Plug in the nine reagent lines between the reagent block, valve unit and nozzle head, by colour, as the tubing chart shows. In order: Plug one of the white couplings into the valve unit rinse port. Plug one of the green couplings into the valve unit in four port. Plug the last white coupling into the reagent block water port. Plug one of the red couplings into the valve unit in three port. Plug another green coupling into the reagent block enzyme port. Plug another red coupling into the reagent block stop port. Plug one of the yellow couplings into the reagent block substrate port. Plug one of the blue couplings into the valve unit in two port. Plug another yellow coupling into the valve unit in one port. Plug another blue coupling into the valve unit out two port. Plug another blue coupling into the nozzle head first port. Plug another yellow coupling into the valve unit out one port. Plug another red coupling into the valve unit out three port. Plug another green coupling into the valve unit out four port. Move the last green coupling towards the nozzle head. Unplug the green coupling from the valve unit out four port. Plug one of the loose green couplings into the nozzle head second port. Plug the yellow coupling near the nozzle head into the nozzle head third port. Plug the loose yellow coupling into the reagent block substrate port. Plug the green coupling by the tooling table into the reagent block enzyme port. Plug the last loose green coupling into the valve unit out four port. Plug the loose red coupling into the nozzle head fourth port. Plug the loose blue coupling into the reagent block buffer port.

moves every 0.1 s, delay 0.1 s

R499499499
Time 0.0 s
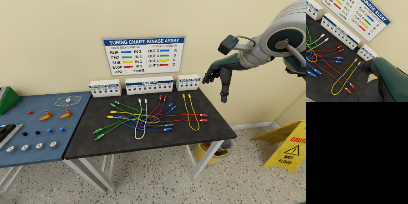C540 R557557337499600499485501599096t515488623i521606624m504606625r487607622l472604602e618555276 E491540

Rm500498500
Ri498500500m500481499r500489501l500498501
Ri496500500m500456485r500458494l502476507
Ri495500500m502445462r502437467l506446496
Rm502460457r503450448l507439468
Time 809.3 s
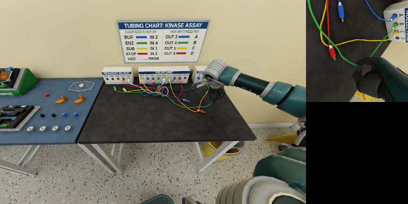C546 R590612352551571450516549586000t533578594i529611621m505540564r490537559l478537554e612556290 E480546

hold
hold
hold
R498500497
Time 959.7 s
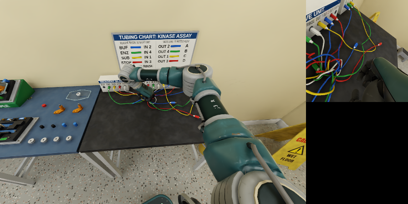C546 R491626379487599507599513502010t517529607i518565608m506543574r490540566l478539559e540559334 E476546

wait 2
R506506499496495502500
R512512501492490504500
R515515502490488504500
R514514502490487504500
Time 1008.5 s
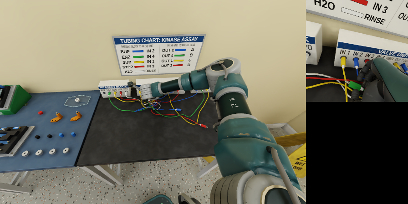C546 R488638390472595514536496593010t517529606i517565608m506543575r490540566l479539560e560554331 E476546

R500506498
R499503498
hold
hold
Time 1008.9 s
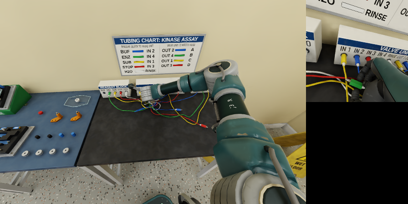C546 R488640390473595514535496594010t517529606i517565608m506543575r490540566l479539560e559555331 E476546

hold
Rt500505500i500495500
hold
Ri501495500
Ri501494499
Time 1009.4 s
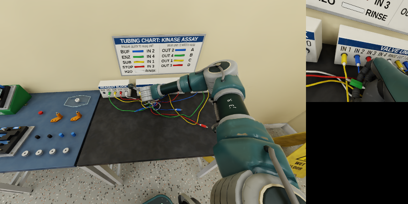C546 R488640390473595514535497594004t517533606i518561608m506543575r490540566l479539560e559555331 E476546

R500499499t500497500i500499499
Rt501506497i501491496m500500498r500500498l500500498
Rt502515492i503485491m500500497r500500497l500500497
Rt503521488i504481487m500500497r500500497
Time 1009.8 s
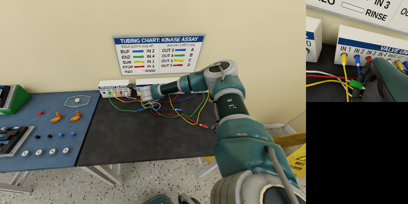C546 R488640390473595514535497594001t517534605i518557607m506543573r490540565l479539558e559555331 E476546

Ri504481488m500500497r500500497l500500497
Rt503519490m500500497r500500497
Rt502516492i503484490m500500497r500500497l501501498
Rt501512495i502487493m500500497r500500497l501501498
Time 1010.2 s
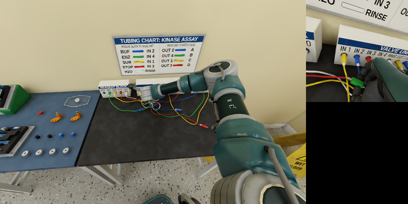C546 R488640390473595514535497594000t518537603i519556607m506543569r490540561l479539555e559555331 E476546

Rm500500497l500501498
Ri502486492m500500497r500501497l500500498
Rm500500497l500500498
R499498498500499501500
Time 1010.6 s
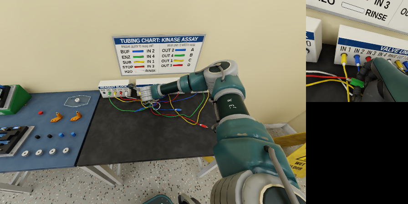C546 R488640390473595514535497594000t517537604i520556608m506544565r490541558l479540552e559555331 E476546

R499496498500498501500m500501498r499501499l500501499
R499494498500497502500
R499493498500496502500
R499493498500496502500m500501500r500501499l500501499
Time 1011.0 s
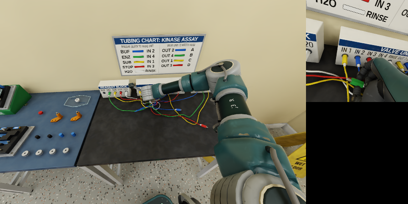C546 R487638390470594512531498595000t517537604i520556608m506544563r490542557l478541552e562555331 E476546

R499494498500496502500
R499494498500497503500
R499494498500497503500
R499493497499496502500e505494498
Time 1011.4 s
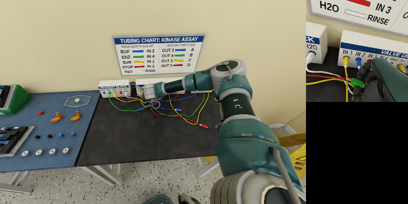C546 R487636389465593511527499596000t517537604i520557608m506545563r490542556l478542551e565554330 E476546

R499494497499496502500
R498494497500495502500
R498494497500495503500
R498494498500495503500
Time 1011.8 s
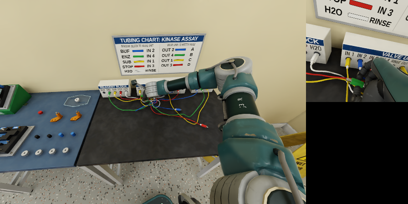C546 R486633389462592507520500598000t517537604i520557608m506545563r490542556l478542551e567551329 E476546

R498494497500495503500
R498494497500494503500
R498494497500494503500
R498494497499494503500
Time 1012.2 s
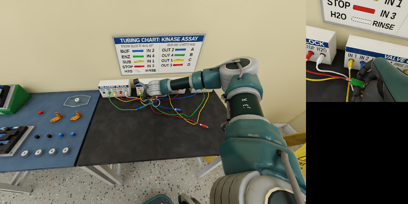C546 R485631388457590504512501599000t517537604i520557608m506545563r490542556l478542551e570551328 E476546

R497495497499495503500
R497495497500495503500
R497495497500494502500
R498494497499494502500
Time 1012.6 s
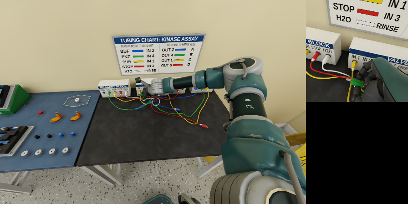C546 R484629387453589499504503600000t517537604i520557608m506545563r490542556l478542551e572550327 E476546

R497494497499495503500
R496494497500495503500t503514493i502484490r500501500
R496494497500495502500t503516492i503482488
R496494497499496502500t503517491i503481487
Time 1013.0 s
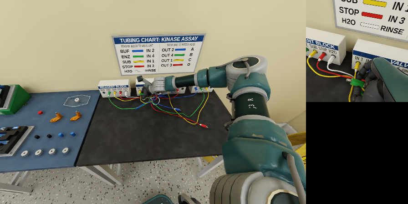C546 R483627386450587495496504600000t516537604i519556608m506545563r490543556l478542551e573549326 E476546

R496494497499496502500t504518490i504480486
R496494496500495502500e503501499
R495494496500495502500t504517490i504483487e503502499
R495495496500495503500t504518490i504483487e500500500
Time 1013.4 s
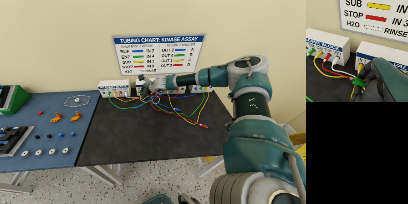C546 R482626386448585491489504599000t517540603i519551607m506546562r490543556l478542551e574549326 E476546

R494494496499495502500e500501500
R495494497499496502500t504518489i504483488
R496494497500496502500t504519488i504483487
R496495496500495502500i504482486
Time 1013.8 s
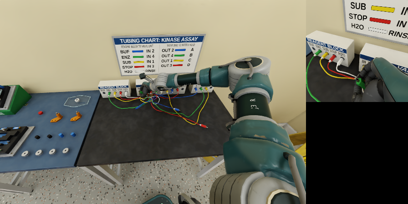C546 R481623385446583486483505598000t517541605i519550607m506546562r490543556l478542551e574549325 E476546

R495495496499496502500t504520487e500501500
R495495497e500502500
R495496497500499501500t504520486e498500501
R496497497500498501500e498500501
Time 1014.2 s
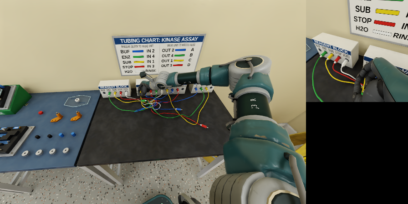C546 R479621384444581483478505597000t517541606i520550608m506545563r490543556l478542551e574549326 E476546

R496497497t504519487
hold
hold
hold
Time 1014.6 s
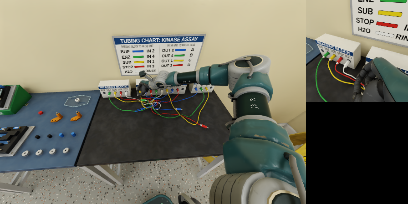C546 R478621384444581482477505597000t517541606i519550608m506545563r490543556l478542551e574549326 E476546

Ri504483486
Rt503514491i503487490m500501497r500501498l500501499
Rt502510494i502491493l500501498
Rt501505496i501496496r499501498
R500500498501501499500t501502497i501498497m500500499
R505501498502504497500t501497499i501504499m500499502r500499502l500499501
R510501497504507494500t500490501i499512501m500496508r500499505l501499505
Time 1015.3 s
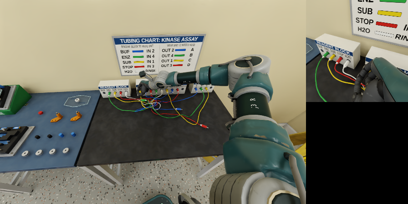C546 R478621384445582484478505597000t517541604i520551607m506546560r490544554l478543549e574549326 E476546

R512501497505508493500t500486503i498516502m500499510r500497508l501497507
R512502498505509492500t500488503i498513501m500499507
R513503499504509492500t500494500i499506500m500500506r500499503
R512502499504509492500i499501500m500500505r500500502l500500502
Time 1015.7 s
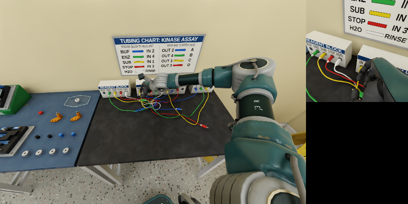C546 R484622385452588496491500600013t517527607i518567608m506544570r490541562l478540556e577550324 E476546

R512502499504509492500r500500502
R511501499504508493500t500501500i500499500r500500502l500500502
R507500499503505495500r500500502
R502500498501502498500r500500502l501500501
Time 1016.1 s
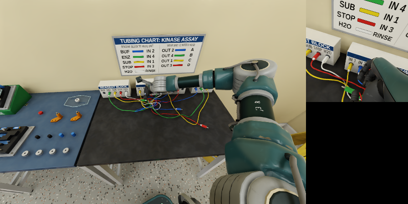C546 R490623385462592506503495600014t517527606i517567608m506544574r490541564l478540558e578551324 E476546

Ri500499500l501500501
Rt500501501r500499501
hold
Rt500501500l500499501
R499500499
R498505500499499499500e494499503
